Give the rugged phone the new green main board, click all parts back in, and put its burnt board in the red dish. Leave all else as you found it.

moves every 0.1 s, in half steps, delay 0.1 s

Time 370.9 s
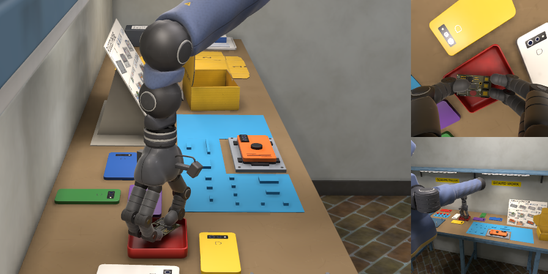C519 R487652543500600500448500415038t500469658i515530660m485530660e557524614

R502510498
R502506498
R502504498500502500500
hold
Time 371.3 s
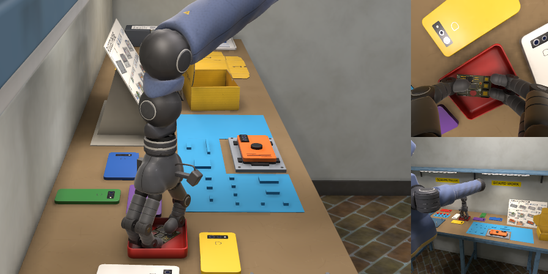C519 R487655542500600500448500415038t500469658i515530661m485530661e557525614

R502502498
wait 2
Rt500503499i500497499m500497499
R502498498t500500501i500499500m500499500
R502494498t500498500i500502500m500502500
R502488498i500503500
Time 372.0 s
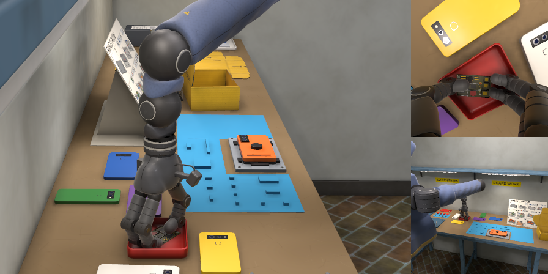C519 R487655542500600500447500415039t500469658i515530661m485530660e557526614

R502476498e500486498
R502462498t500499500e500474498
R502442498
R504426499
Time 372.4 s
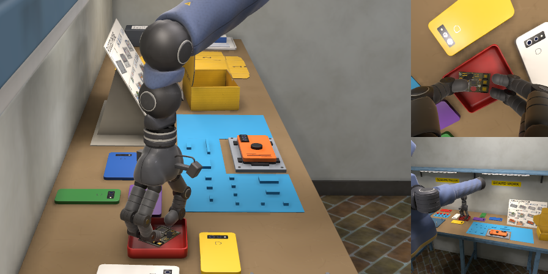C519 R487647542500600500447500415042t500467658i515533661m485532661e557520615

R502416500i500499499
R500410500e502438498
R501418496e503426490
R501434496e502442488
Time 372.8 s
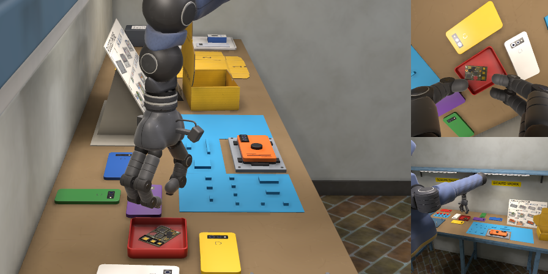C519 R487630543500600500447500415042t500467658i515532660m485532661e558506617

R504454497e503466495
R502468498e501482496
R500484500e499498496
hold
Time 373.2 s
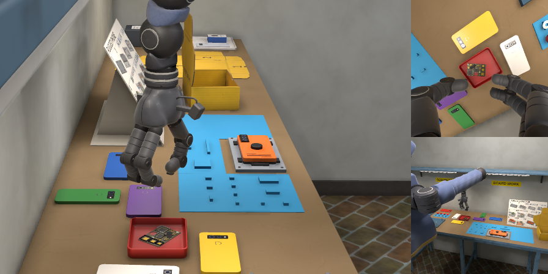C519 R487623543500600500447500415042t500467658i515532660m485532661e559500617

hold
hold
hold
hold
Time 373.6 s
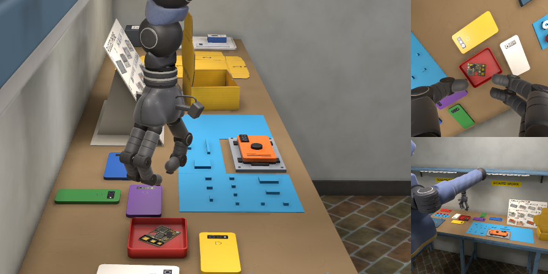C519 R487623543500600500447500415042t500467658i515532660m485532661e559501616

hold
hold
hold
hold
